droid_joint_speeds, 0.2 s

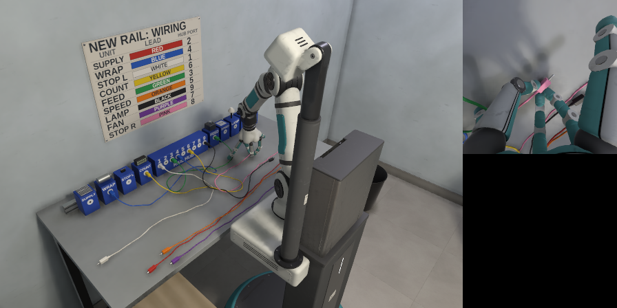R joints 28 18 117 -12 41 169, 470 -255 25, 0 -16 -99, -99 14 -2, 9, tips 0 -13 147, 111 -36 131, 7 10 147, -8 11 146, -109 -35 133. Torso joints 543. Base. Camera -408 812 969, 57 -60 -57, -72 -69 1

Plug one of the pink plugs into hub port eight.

[0.00, -0.15, -0.06, 0.05, 0.20, -0.06, 1.00, 0.000, 0.008, -0.006, -0.017, 0.007, 0.014, -0.005, -0.010, -0.007, 0.005, -0.006, -0.005, 0.031, 0.009, 0.026, 0.000, 0.000, 0.000, 0.00]
